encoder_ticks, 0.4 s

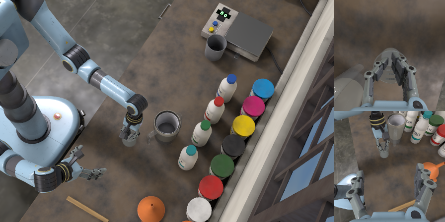R joints 43 9 89 -124 104 -50, 591 -138 257, 24 71 -67, 95 -31 1, 104. L joints 53 -11 45 9 -94 100, 625 63 63, 1 -27 -96, -100 -1 0, 14. Torso joints 465. Camera 947 -414 1720, -14 37 -92, 87 49 7
2533,2150,3059,633,3232,1484,104,2648,1919,2560,2145,984,3187,14,465

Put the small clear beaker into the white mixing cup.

2533,2150,3059,633,3232,1484,104,2653,1911,2682,2145,875,3265,15,465
